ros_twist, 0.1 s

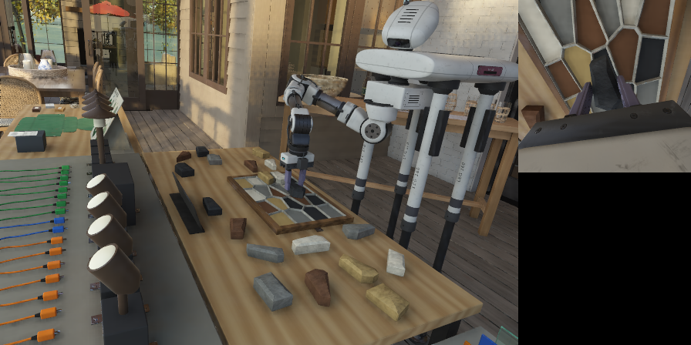R 625 58 82, 0 0 -100, -100 -3 0, 45. Base. Camera 1273 1069 564, -42 -84 -35, -90 42 8

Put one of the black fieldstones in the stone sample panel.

twist: {linear: {x: 0.000, y: -0.003, z: -0.045}, angular: {x: 0.00, y: 0.00, z: 0.00}}
gripper: {position: 0.034}
cmd_vel: {linear: {x: 0.000, y: 0.000}, angular: {z: 0.00}}
